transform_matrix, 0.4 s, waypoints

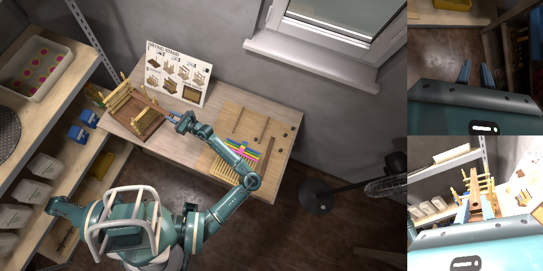R 565 -35 802, 44 88 -19, 89 -46 -5, 26. L 198 338 225, 63 12 -77, 63 -65 42, 22. Base. Camera 77 -244 1850, 35 3 -93, 9 -100 0
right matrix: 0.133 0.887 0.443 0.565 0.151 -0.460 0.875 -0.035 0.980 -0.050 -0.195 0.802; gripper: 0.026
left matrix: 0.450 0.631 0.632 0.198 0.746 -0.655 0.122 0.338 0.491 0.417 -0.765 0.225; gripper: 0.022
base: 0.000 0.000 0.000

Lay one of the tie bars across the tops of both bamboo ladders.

right matrix: 0.099 0.846 0.524 0.668 0.151 -0.533 0.832 0.063 0.984 -0.003 -0.180 0.823; gripper: 0.000
left matrix: 0.461 0.632 0.623 0.183 0.737 -0.664 0.128 0.339 0.494 0.400 -0.772 0.215
